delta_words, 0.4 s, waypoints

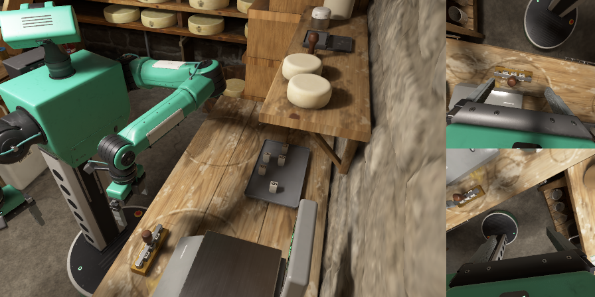R -467 615 396, 0 100 0, -56 0 -83, 110. L -257 718 572, 0 100 0, 31 0 95, 110. Base. Camera 908, 0 66 75, 100 0 0

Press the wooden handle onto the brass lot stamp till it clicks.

R right 0 L away 1 tipaway 0 B500500500
